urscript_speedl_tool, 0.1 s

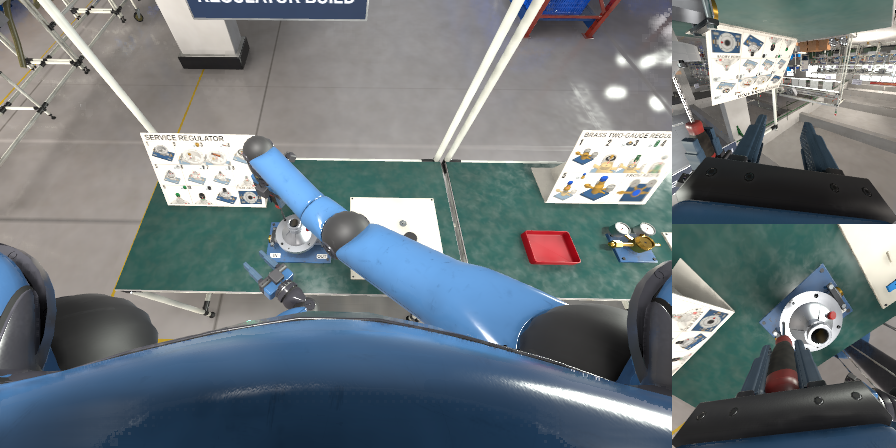R -190 706 443, 0 100 0, 85 0 -53, 30. L -252 767 259, -75 -3 66, -64 -22 -74, 49. Base. Camera 943, 0 89 45, 100 0 0

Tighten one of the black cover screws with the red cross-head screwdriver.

speedl(in_tool([0.001, -0.005, 0.000, 0.01, 0.01, 2.10]), a=5) # right
rq_move(253) # right
speedl(in_tool([0.000, 0.000, 0.000, 0.00, 0.00, 0.00]), a=5) # left
rq_move(123) # left
set_base([0.000, 0.000, 0.00])
